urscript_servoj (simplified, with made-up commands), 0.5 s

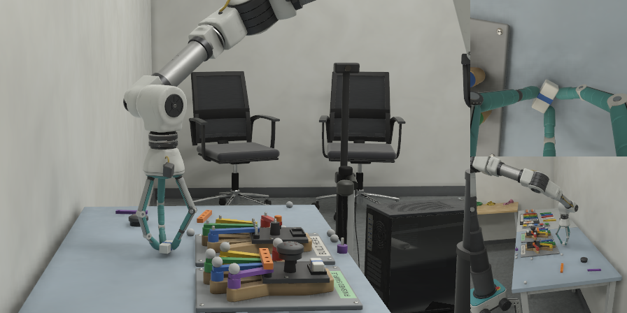R joints 62 54 -96 60 -91 56 -117, 534 -428 26, 0 0 -100, 57 -82 0, 22, tips 0 -20 199, 14 9 199, -13 9 199. Torso joints 531. Base. Camera 1352 867 458, -60 -78 -16, -79 61 0
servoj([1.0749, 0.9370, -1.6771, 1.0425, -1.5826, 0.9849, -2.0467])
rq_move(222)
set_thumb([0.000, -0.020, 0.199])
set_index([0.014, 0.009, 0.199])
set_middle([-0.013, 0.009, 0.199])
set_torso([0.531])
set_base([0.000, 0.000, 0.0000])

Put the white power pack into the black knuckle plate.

servoj([1.2140, 1.1121, -1.7158, 1.4244, -1.6775, 1.0859, -1.8953])
rq_move(244)
set_thumb([0.000, -0.014, 0.197])
set_index([0.013, 0.004, 0.198])
set_middle([-0.012, 0.005, 0.198])
set_base([0.000, 0.000, 0.0002])
